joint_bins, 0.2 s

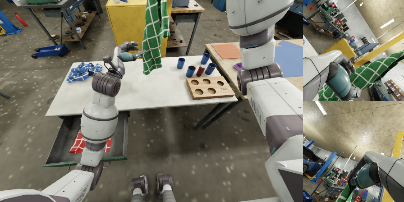R joints 85 33 -22 108 58 -49 11, 797 -95 1492, 66 55 -50, 39 32 86, 0, tips 20 55 153, 33 64 154, 5 64 156. L joints 33 12 -17 131 10 -48 98, 681 12 1163, 51 -86 -1, -86 -51 0, 51, tips 21 -22 153, 30 -93 155, 6 -93 154. Torso joints 491. Base. Camera 179 -6 1444, 55 -5 -84, -9 -100 0

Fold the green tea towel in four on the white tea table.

128 128 128 128 128 128 128 0 128 128 128 128 128 128 128 128 128 128 128 128 128 128 128 128 108 128 128 128 128 128 128 128 128 128 128 128 128 128
